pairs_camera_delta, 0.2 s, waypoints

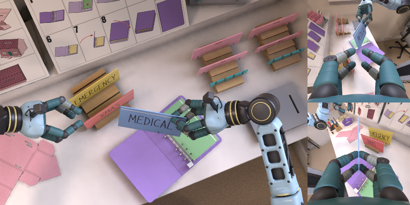R 64 49 1129, -88 15 45, 13 -83 54, 0, tips 19 -6 130, 19 6 130, -19 6 130, -19 -6 130. L -194 42 1065, 82 3 57, 15 95 -27, 13, tips 19 14 131, 19 -15 131, -19 -15 131, -19 14 130. Base. Camera 1310, 1 -26 -96

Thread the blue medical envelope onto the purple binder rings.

R: position x=+25 y=+11 z=+26 rotation rx=-9.8 ry=-2.4 rz=+8.4 thumb thumb_x=+0 thumb_y=+21 thumb_z=-13 index index_x=+0 index_y=-32 index_z=-23 middle middle_x=+0 middle_y=-31 middle_z=-23 ring ring_x=+0 ring_y=+32 ring_z=-23 | L: position x=-13 y=+3 z=+20 rotation rx=+0.2 ry=-2.1 rz=-5.9 grip=+1 thumb thumb_x=+0 thumb_y=+0 thumb_z=+0 index index_x=+0 index_y=+0 index_z=+0 middle middle_x=+0 middle_y=+0 middle_z=+0 ring ring_x=+0 ring_y=+1 ring_z=+0 | base forward=+0 left=+0 turn_left=+0.0
